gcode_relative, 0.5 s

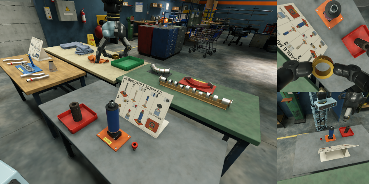R 726 -71 478, 0 0 -100, -56 83 0, 35, tips 0 -30 157, 30 94 177, 0 28 160, -30 95 176. Base. Camera 136 -439 702, 79 30 -54, 38 -92 4

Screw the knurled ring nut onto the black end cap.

G91 G1 X-79.9 Y-37.7 Z17.9 A0.2 B0.0 C12.8 S19.6
